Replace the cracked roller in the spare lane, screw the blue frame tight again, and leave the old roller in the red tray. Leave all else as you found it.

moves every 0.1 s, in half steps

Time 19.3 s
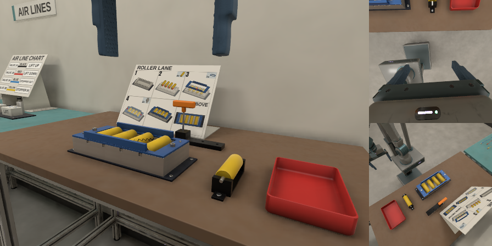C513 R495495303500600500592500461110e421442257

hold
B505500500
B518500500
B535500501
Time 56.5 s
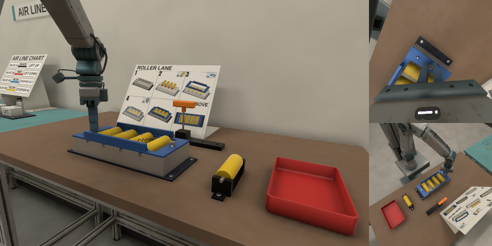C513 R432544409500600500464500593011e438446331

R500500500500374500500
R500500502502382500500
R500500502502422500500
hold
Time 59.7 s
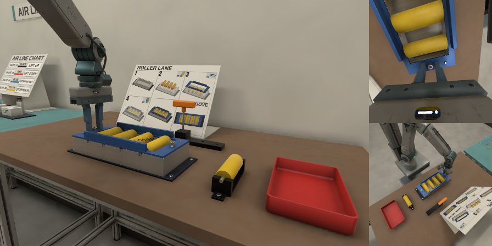C513 R432544409500600500433500425023e426446331

R500500500500580500500
R500500498500534500500
R500500500
hold
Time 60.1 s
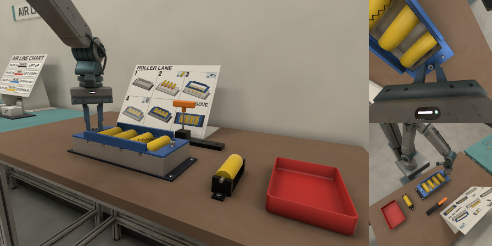C513 R432544409500600500411500454023e425446331

hold
R500500500500450500477
R500500500500400500500
R502500500500372500500
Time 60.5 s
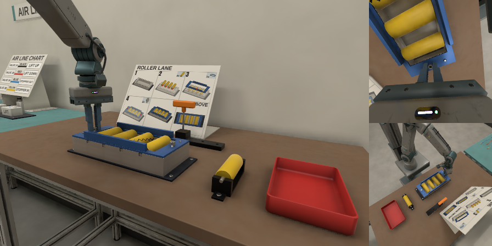C513 R432544409500600500439500421011e425446331

R502500498500370500500
R502500498500370500500
R502500500500370500500
R502500500500370500500
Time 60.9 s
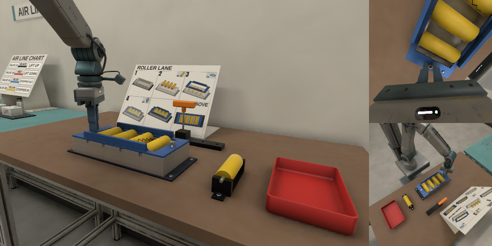C513 R432544409500600500523500403011e428446331

R502500500500370500500
R502500500500370500500
R502500500500370500500
R502500500500370500500
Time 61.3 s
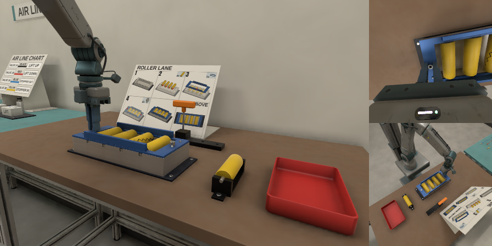C513 R432544408500600500590500457011e430446331

R500500500500370500500
R500500500500370500500
R500500500500370502500
R500500500500370502500
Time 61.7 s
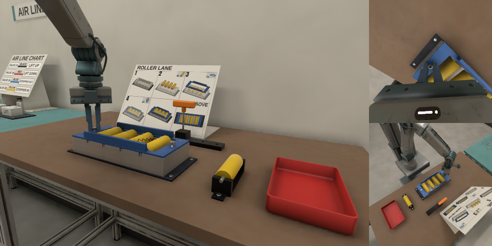C513 R432544408500600500590500544011e433446331

R500500500500370502500
R500500500500370500500
R500500500500370500500
R500500500500370500500
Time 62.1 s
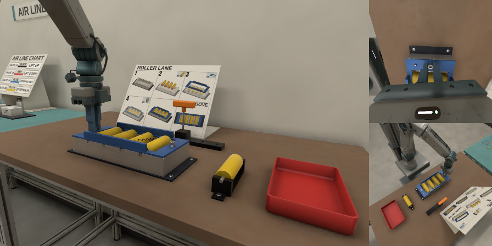C513 R432544409500600500522500598011e435446331

R500500500500370502500
R500500498500370502500
R500500498500370502500
R500500498502370500500
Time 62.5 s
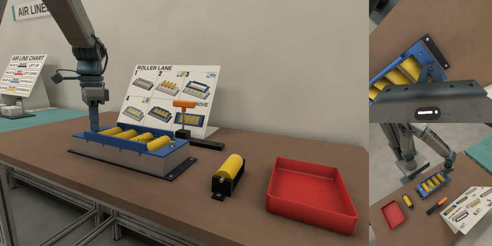C513 R432544409500600500438501578011e438447331

R500500498502378500500
R500500498500418500500
hold
hold
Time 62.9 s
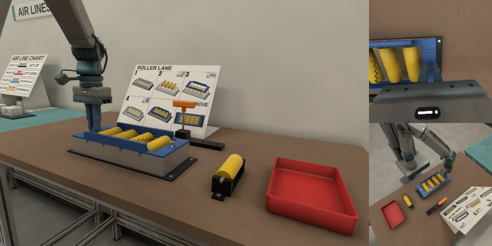C513 R432544409500600500409500541011e440447331

hold
R500500496500550500514
R500500496500600500512
R500498500500628500500
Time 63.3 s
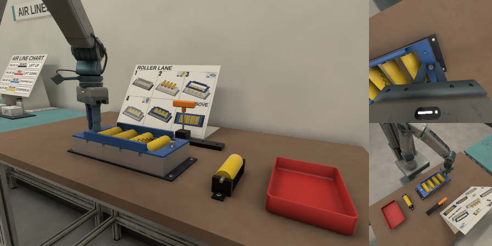C513 R432544408500600500434500575023e439446330

R500500502498630500500
R500500500498630500500
R500500500500630500500
R500500500500630500500
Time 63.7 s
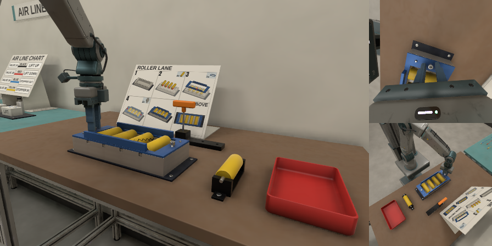C513 R432544409500600500517500599023e436446330

R500500500500630500500
R500500500498630500500
R500500500500630500500
R500500500500630500500
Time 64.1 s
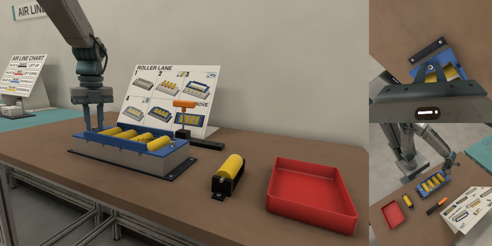C513 R432544409500600500588500548023e433446331

R500500500500630500500
R500500500498630500500
R500500500498630500500
R500500500500630500500
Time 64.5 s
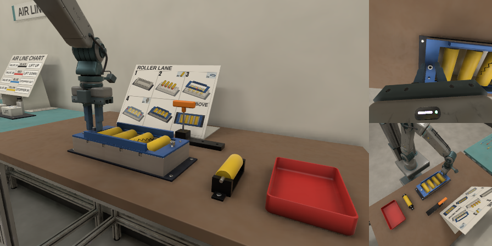C513 R432544409500600500592500462023e431446331

R500500500500630498500
R500500500500630498500
R500500502500630500500
R500500500500630500500
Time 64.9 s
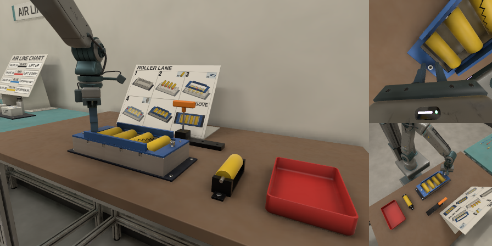C513 R432544409500600500528500404023e428446331

R500500500500630500500
R500500500500630500500
R500500500500630500500
R500500500500630500500
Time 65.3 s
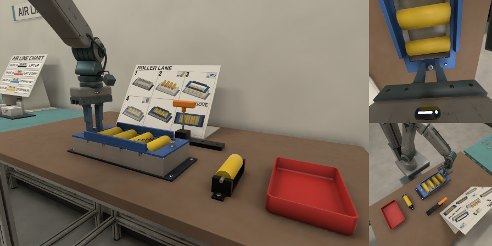C513 R432544409500600500442500418023e426446331

R500500500500622498500
R500498500500582498500
hold
hold
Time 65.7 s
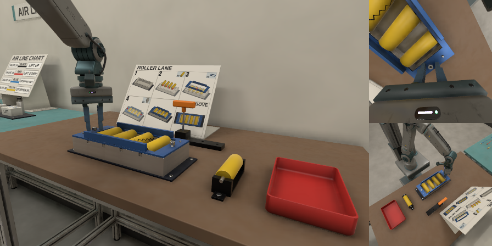C513 R432544409500600500411500454023e424446331

hold
R500500500500450500477
R500500500500400500500
R500500500500372502500
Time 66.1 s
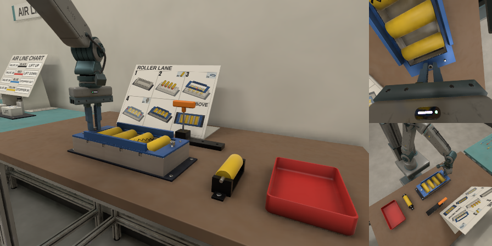C513 R432544409501600500439500421012e425446331

R500500500500370502500
R500500500500370502500
R500500500500370500500
R500500500500370500500
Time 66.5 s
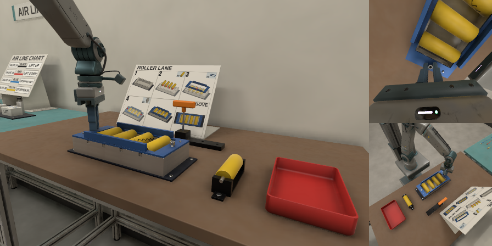C513 R432544409500600500523500403011e428446331

R500500500500370500500
R500502500500370500500
R502502500500370502500
R502502500500370502500
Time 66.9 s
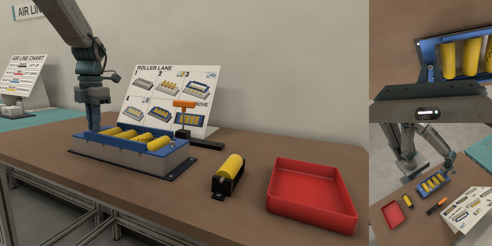C513 R432544409500600500590500457011e430446331

R500502500500370500500
R500502500500370500500
R500502500500370500500
R500502500500370500500
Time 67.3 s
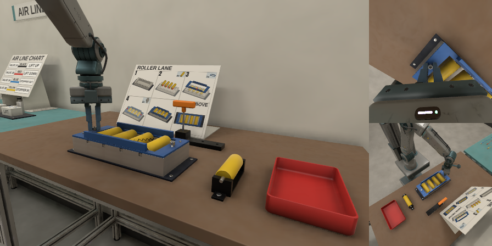C513 R432544409500600500590500544011e433446331

R500502500500370500500
R500502500500370500500
R500502500500370502500
R500502500500370502500
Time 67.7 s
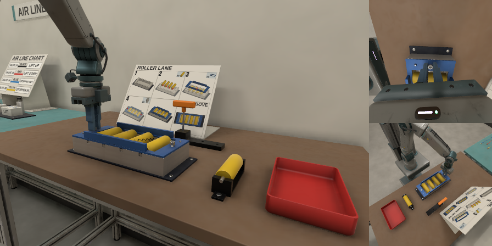C513 R432544409500600499522501598011e435446331

R500502500502370500500
R500502500502370500500
R500502500500370500500
R500502500500370500500
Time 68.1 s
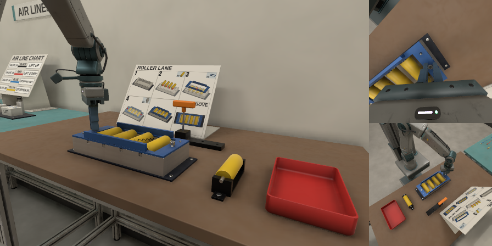C513 R432544409501600500438501578011e438446331

R500502500500378502500
R500502500500418502500
hold
R500502500500494500500
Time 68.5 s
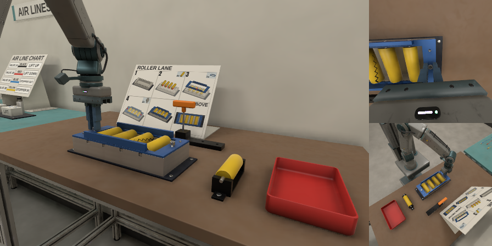C513 R432544409500600500409500541011e440447331

hold
hold
R500502500500550500514
R500502500500600500511
R500502500500630500500
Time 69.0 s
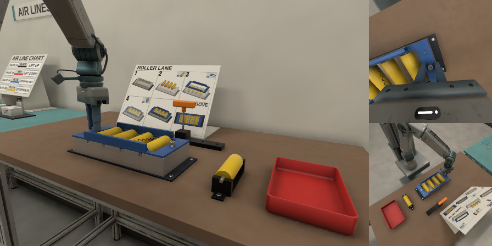C513 R432544409500600500433500574022e439447331

R500500498500632500500
R500500498498632500500
R500500500498630500500
R500500502498630500500
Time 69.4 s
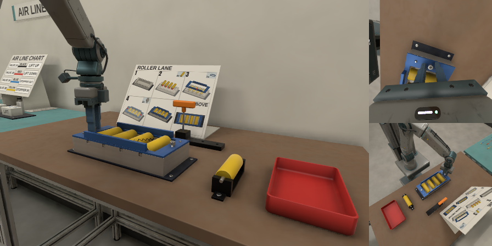C513 R432544409500600500517500599022e436446331

R500500500500630498500
R500500500500630498500
R500500500500630500500
R500498500500630500500
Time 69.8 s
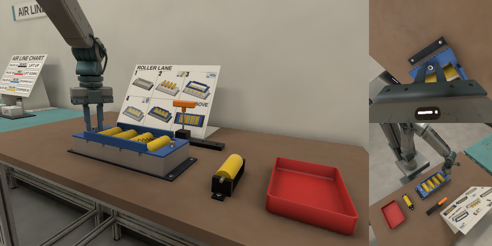C513 R432544409500600500588500548022e433446331

R500498500500630500500
R500500500500630500500
R500500500500630500500
R500500500500630500500
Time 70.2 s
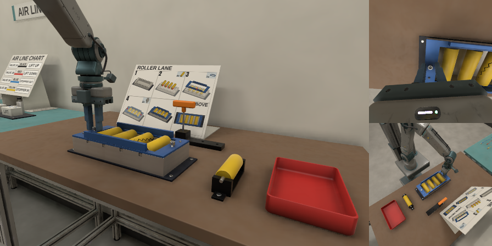C513 R432544409500600500592500462022e431446331

R500500500500630500500
R500500500500630500500
R500500500500630500500
R500500500500630500500
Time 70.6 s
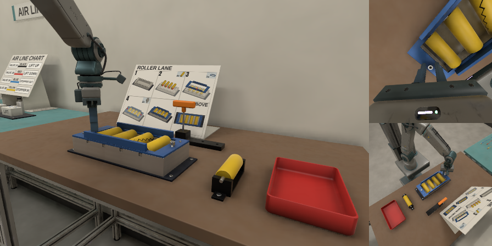C513 R432544409500600500528500404022e428446331

R500500500500630500500
R500500500500630500500
R500500500500630500500
R500500500500630500500
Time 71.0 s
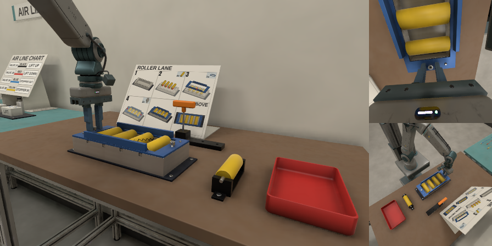C513 R432544409500600500442500418022e426446331

R500500500500622500500
R500500500500580500500
R500500500500534500500
hold
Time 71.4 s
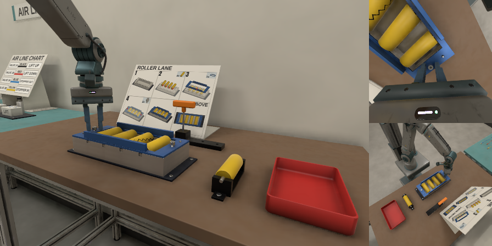C513 R432544409500600500411500454022e425446331

hold
R500500500500450500477
R500500500500400500500
R500500500500372500500
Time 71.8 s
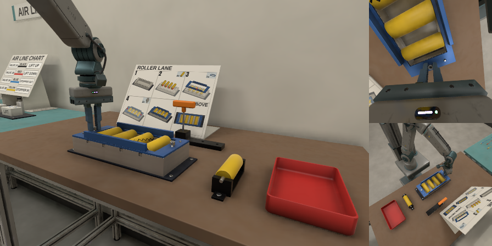C513 R432544409500600500439500421011e425446331

R502500500500370500500
R502500500500370500500
R502500500500370500500
R502500500500370500500
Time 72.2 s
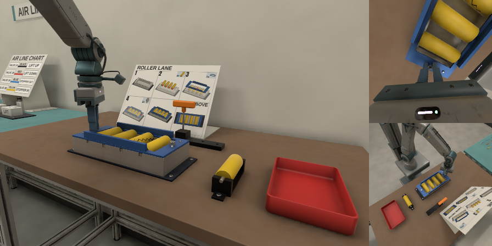C513 R432544409500600500523500403011e428446331

R502500500500370500500
R502500500500370502500
R502500500500370502500
R502500500500370500500
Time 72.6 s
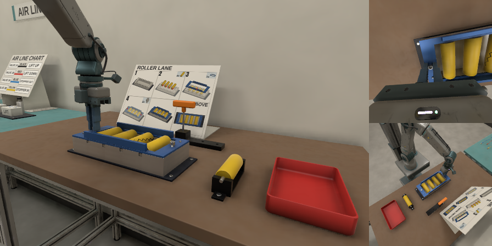C513 R432544409499600500590500457011e430446331

R502500500502370500500
R502500500500370500500
R502500500500370500500
R500500500500370500500
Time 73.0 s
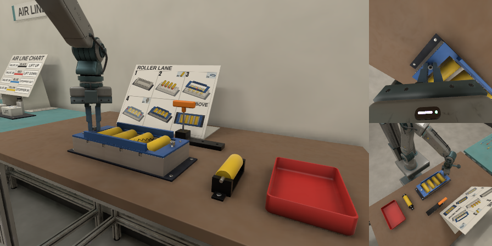C513 R432544409500600500590500544011e433446331

R500500500502370500500
R500500500500370500500
R500500500500368500500
R500500500500370500500
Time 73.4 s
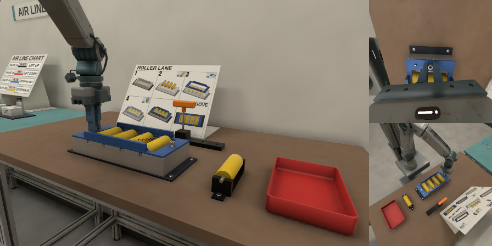C513 R432544409500600500521500598011e435446331

R500500500502370502500
R500500500500370502500
R502500500500370500500
R502500498502370500500
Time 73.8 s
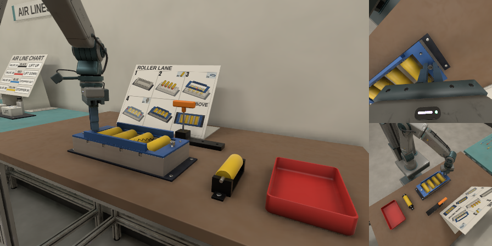C513 R432544409500600500437501578011e438447331

R502500498502378500500
R502500498500420500500
R502500498500466500500
hold
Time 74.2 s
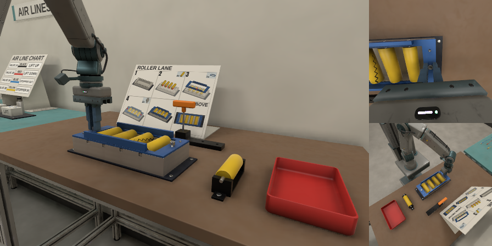C513 R432544409500600500409500541011e440447330

hold
R502500498498550500514
R502500498498600500511
R500500498498630500500
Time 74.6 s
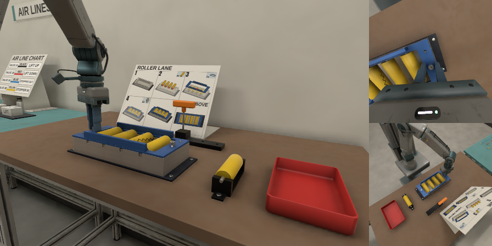C513 R432544409500600500433500575022e439447331

R498498500500632500500
R498500500500630500500
R500500500498630498500
R500500500498630500500
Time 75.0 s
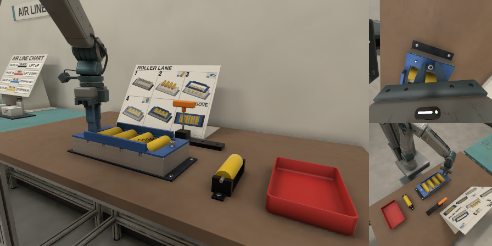C513 R432544409500600500517500598022e436446330

R500500502500630500500
R500500500500630500500
R500500500500630500500
R500500500498630500500
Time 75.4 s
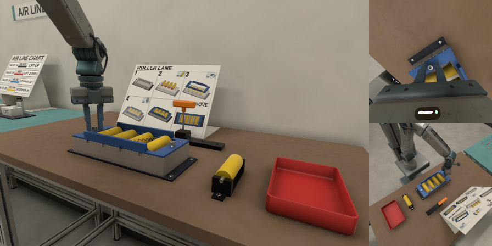C513 R432544409500600500588500548022e433446330

R500500500498630500500
R500500500500630500500
R500500500500630498500
R500500500500630500500
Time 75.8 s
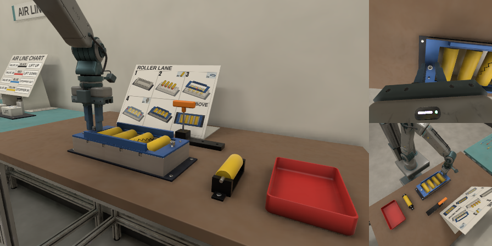C513 R432544409500600500592500462022e431446330

R500500500500630500500
R500500500500630500500
R500500500500630500500
R500500500500630500500
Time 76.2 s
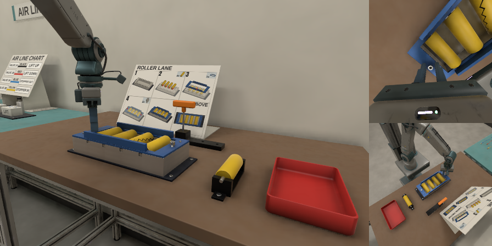C513 R432544409500600500528500404022e428446331

R500500500500630500500
R500500500500630500500
R500500500500630500500
R500500500500630500500
